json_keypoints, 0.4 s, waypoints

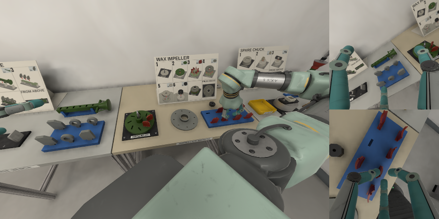R 168 -573 85, -19 -34 -92, -87 50 -1, 22, tips 0 -19 146, 16 10 146, -16 9 146. L 465 123 349, 73 -56 -40, -61 -79 0, 142, tips 0 82 147, 71 -41 147, -71 -41 147. Base. Head -40 46. Camera 85 -53 520, 54 -44 -72, -64 -77 0
{"right": {"points": [191.0, -531.5, 195.0, 186.4, -583.2, 84.8, 150.2, -562.4, 84.5], "thumb": [0.0, -19.2, 146.3], "index": [16.3, 9.7, 146.3], "middle": [-16.1, 9.0, 146.1]}, "left": {"points": [377.7, 190.0, 396.6, 415.7, 58.6, 349.0, 514.4, 187.2, 348.9], "thumb": [0.0, 82.0, 146.6], "index": [71.1, -41.0, 146.5], "middle": [-71.1, -41.0, 146.5]}, "base": [0.0, 0.0, 0.000], "head": [-0.690, 0.796]}

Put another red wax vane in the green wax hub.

{"right": {"points": [191.7, -531.5, 156.3, 187.1, -582.3, 45.7, 150.7, -561.8, 45.7], "thumb": [0.0, -19.3, 146.0], "index": [16.3, 9.8, 146.2], "middle": [-15.5, 9.0, 145.8]}, "left": {"points": [377.9, 189.9, 396.6, 415.9, 58.5, 348.9, 514.6, 187.1, 348.9]}}
